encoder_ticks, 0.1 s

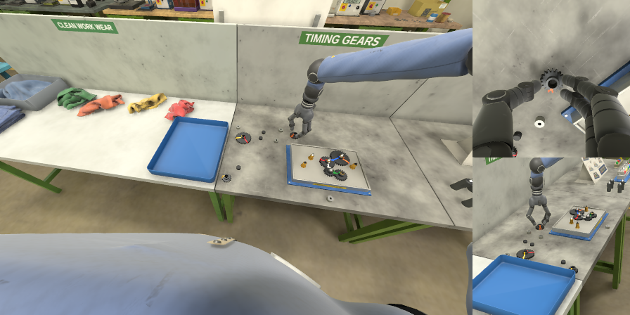R joints 101 15 -126 79 -59 16 -77, 885 -68 36, 0 0 -100, -60 -80 0, 36, tips 0 -30 176, 15 29 178, -15 28 178. Torso joints 710. Base. Camera 126 22 707, 54 21 -81, 35 -93 0
3202,2215,612,2951,1381,2234,1169,36,0,-30,176,15,29,178,-15,28,178,710,0,0,2048

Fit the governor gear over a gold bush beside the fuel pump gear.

3196,2214,610,2949,1384,2230,1169,31,0,-27,176,15,25,178,-15,24,178,710,0,0,2048
